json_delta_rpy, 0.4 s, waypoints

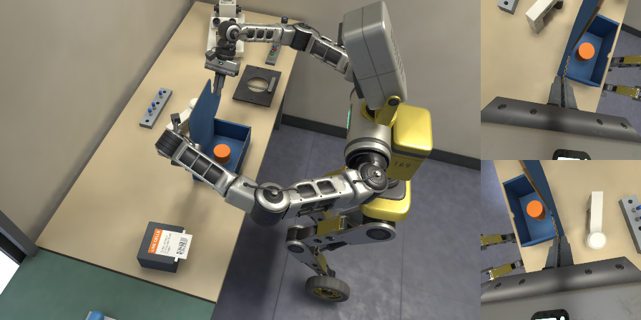R 559 -91 189, 8 49 -87, 99 -16 0, 2. L 572 199 189, 4 -50 -87, -100 -8 0, 3. Base. Camera 270 835 1112, 12 -58 -81, -97 -24 3

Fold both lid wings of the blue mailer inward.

{"right": {"position": {"x": -18.9, "y": 8.1, "z": -0.1}, "rotation": {"roll": 0.2, "pitch": 0.2, "yaw": -26.6}, "grip": 0.00}, "left": {"position": {"x": -19.3, "y": -7.4, "z": 0.4}, "rotation": {"roll": -0.1, "pitch": 0.0, "yaw": 26.9}, "grip": 0.05}, "base": {"forward": -0.1, "left": 0.0, "turn_left": 0.0}}
